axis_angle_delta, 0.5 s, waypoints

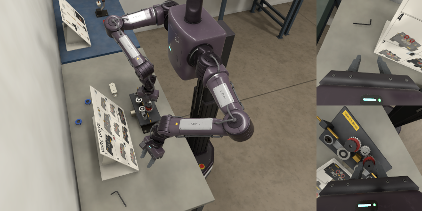R 284 21 106, 0 0 -100, -82 58 0, 37. L 408 356 120, 42 11 -90, 25 -97 0, 50. Base. Camera 538 904 1224, -21 -60 -77, -94 34 0

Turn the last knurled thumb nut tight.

right position: 1.0 -3.0 2.8; rotation: -0.09 -0.20 0.98 8.9
left position: 0.0 0.0 0.0; rotation: 0.99 0.08 -0.10 0.1
base: 0.0 0.0 0.0
